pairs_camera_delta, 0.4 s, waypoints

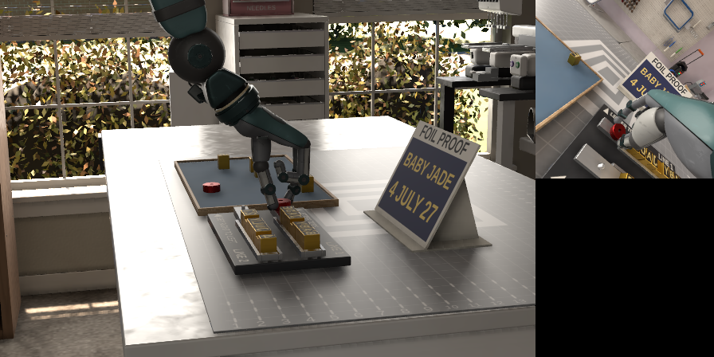R 19 27 1261, 2 98 22, 98 -6 18, 4, tips 3 33 125, 28 60 125, 7 44 70. Base. Camera 348, -2 -98 -22

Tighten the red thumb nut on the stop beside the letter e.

position x=+0 y=-1 z=+0 rotation rx=+0.6 ry=+0.4 rz=+0.5 grip=-4 thumb thumb_x=+16 thumb_y=+11 thumb_z=-5 index index_x=-9 index_y=-9 index_z=-5 middle middle_x=+0 middle_y=+0 middle_z=+0 | base forward=+0 left=+0 turn_left=+0.0
